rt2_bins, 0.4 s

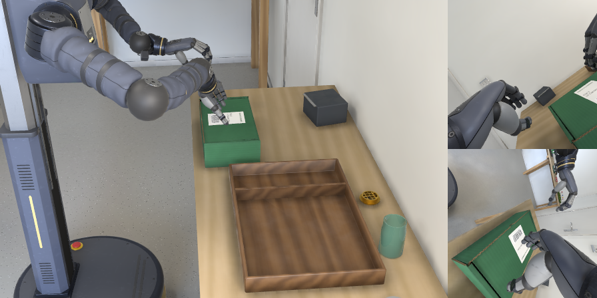R 483 -36 941, 48 4 -88, -25 96 -9, 85, tips 15 -3 124, 21 96 125, 4 97 125, -13 97 121, -28 98 106. L 433 232 987, 67 -6 -74, -74 6 -67, 27, tips 15 -26 125, 21 -68 125, 4 -68 125, -12 -68 122, -28 -70 110. Base. Camera 473 -1646 1786, 1 86 -51, 100 -2 -2

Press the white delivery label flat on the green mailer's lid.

0 130 77 156 128 128 128 28 128 128 128 128 128 128 128 128 128 128 128 128 128 128 128 128 128 128 128 128 128 183 128 128 128 128 128 128 128 128 128 128 128 128 128 128 128 128 128 128
